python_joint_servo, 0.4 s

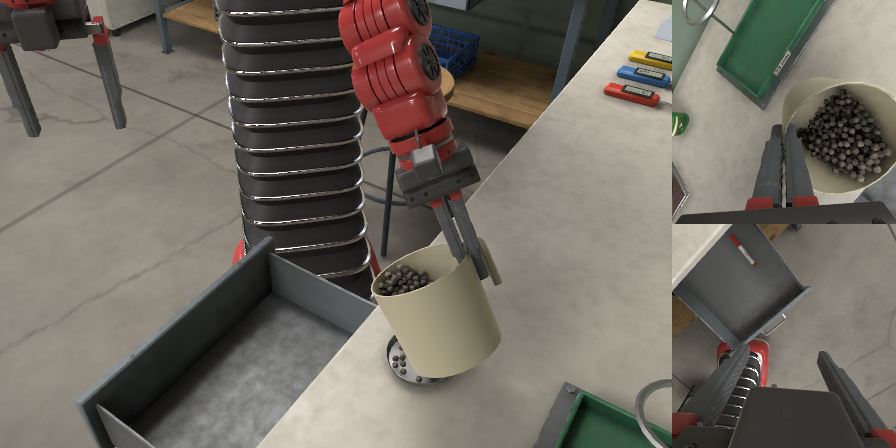R joints 59 38 -27 4 20 -39 2, 646 -321 498, 0 0 -100, 0 -100 0, 80. L joints 6 34 -16 -6 -26 -21 -152, 813 96 356, 45 32 -83, -4 -93 -37, 3. Torso joints 749. Camera 1273 -144 840, -75 13 -64, 18 98 0
right.servo_j([1.035, 0.655, -0.468, 0.065, 0.357, -0.681, 0.032])
right.gripper.move(0.080)
left.servo_j([0.097, 0.592, -0.276, -0.097, -0.456, -0.367, -2.652])
left.gripper.move(0.003)
torso.move(0.749)

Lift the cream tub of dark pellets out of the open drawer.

right.servo_j([1.039, 0.656, -0.471, 0.064, 0.358, -0.679, 0.032])
left.servo_j([0.153, 0.564, -0.320, -0.014, -0.163, -0.488, -2.777])
left.gripper.move(0.000)
torso.move(0.750)
